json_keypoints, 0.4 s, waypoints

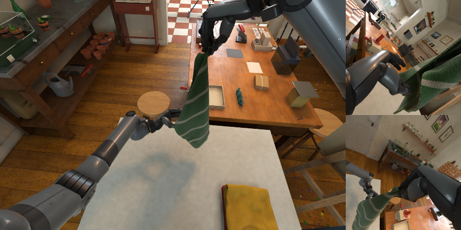R 546 -99 1336, 11 15 -98, 58 79 18, 0, tips 16 36 125, 24 52 125, 6 52 125, -13 48 121. L 567 -48 964, -28 -96 0, -96 28 1, 61, tips 17 -8 124, 27 -86 125, 6 -86 125, -16 -86 121. Base. Head 0 52. Camera 125 0 1568, 62 0 -79, 0 -100 0
{"right": {"points": [532.5, -116.4, 1453.8, 539.9, -106.6, 1334.0, 551.5, -90.7, 1337.7], "thumb": [15.8, 35.6, 124.6], "index": [23.9, 51.7, 125.3], "middle": [5.6, 52.1, 124.5], "ring": [-12.6, 47.7, 121.3]}, "left": {"points": [600.1, 67.3, 963.7, 527.6, -36.6, 964.2, 605.8, -59.3, 963.6], "thumb": [16.7, -7.8, 123.7], "index": [27.1, -85.5, 124.5], "middle": [5.6, -86.0, 124.6], "ring": [-16.1, -86.0, 121.4]}, "base": [0.0, 0.0, 0.000], "head": [-0.001, 0.906]}

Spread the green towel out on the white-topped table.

{"right": {"points": [532.3, -116.2, 1453.3, 539.7, -106.3, 1333.5, 551.2, -90.4, 1337.2], "thumb": [18.5, 56.2, 117.7], "index": [22.9, 39.0, 120.4], "middle": [5.6, 46.9, 122.5], "ring": [-12.2, 48.3, 121.2]}, "left": {"points": [591.9, 48.2, 964.3, 519.3, -55.7, 964.8, 597.9, -78.4, 964.3], "thumb": [16.8, -7.5, 123.7], "index": [26.6, -85.8, 124.5], "middle": [5.6, -86.2, 124.6], "ring": [-15.7, -86.2, 121.4]}, "base": [0.0, 0.0, -0.001], "head": [0.001, 0.906]}
